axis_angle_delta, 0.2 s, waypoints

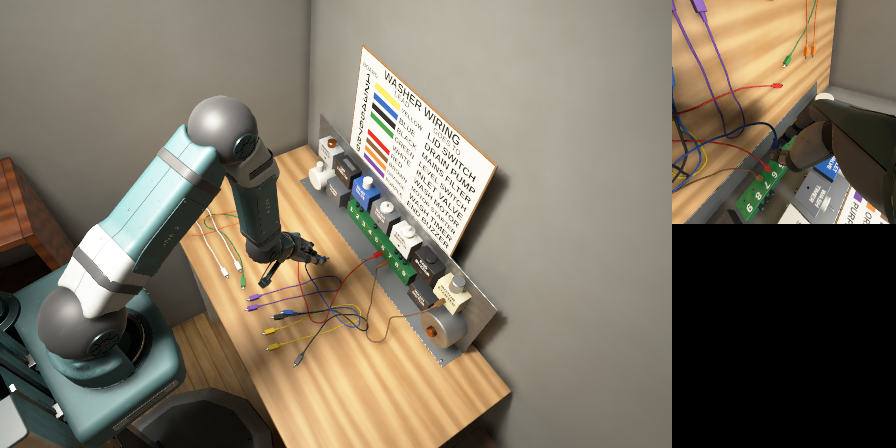R 547 16 146, 56 -55 -62, 39 84 -38, 0, tips 15 36 124, 16 56 125, 6 45 63. Base. Camera 110 -425 1134, 44 40 -80, 73 -68 7

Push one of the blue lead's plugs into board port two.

position: 7.3 7.2 -0.2; rotation: -0.42 0.25 0.87 15.8; gripper: 0.1; thumb: 0.3 2.3 -0.9; index: 0.5 -2.5 -1.2; middle: 0.0 0.0 0.0
base: 0.0 0.0 0.0
